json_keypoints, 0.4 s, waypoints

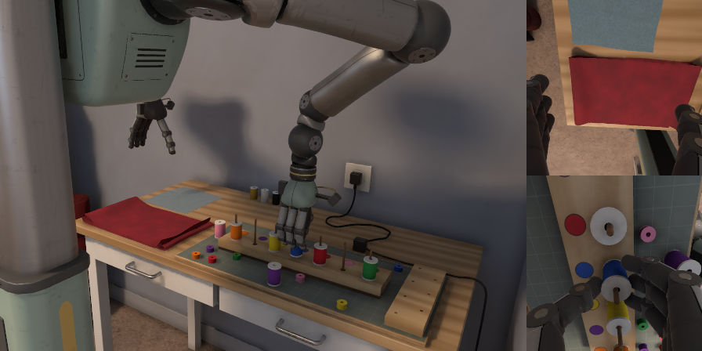R 400 -227 82, -5 0 -100, -100 -2 5, 25, tips 0 -20 144, 23 16 146, 0 22 147, -23 17 145. L 480 319 213, 0 0 -100, 0 -100 0, 126, tips 0 76 145, 23 -74 147, 0 -74 147, -23 -74 147. Base. Camera -423 -632 501, 82 50 -28, 53 -85 3
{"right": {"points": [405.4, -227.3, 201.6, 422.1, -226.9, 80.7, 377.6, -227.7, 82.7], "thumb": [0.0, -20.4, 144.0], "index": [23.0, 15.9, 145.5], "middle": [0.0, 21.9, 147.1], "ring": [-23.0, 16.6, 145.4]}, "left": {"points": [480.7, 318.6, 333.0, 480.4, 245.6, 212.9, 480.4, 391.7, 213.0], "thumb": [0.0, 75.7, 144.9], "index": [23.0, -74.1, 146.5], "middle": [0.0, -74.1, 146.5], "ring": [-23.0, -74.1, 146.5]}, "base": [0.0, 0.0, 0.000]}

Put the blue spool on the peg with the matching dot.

{"right": {"points": [405.1, -227.3, 199.8, 414.9, -226.9, 79.3, 384.9, -227.5, 80.6], "thumb": [0.0, -16.1, 142.7], "index": [23.0, 16.4, 145.5], "middle": [0.0, 12.9, 144.1], "ring": [-23.0, 16.4, 145.4]}, "left": {"points": [480.5, 318.6, 333.1, 480.2, 245.6, 213.0, 480.2, 391.7, 213.1]}, "base": [0.1, 0.0, 0.000]}
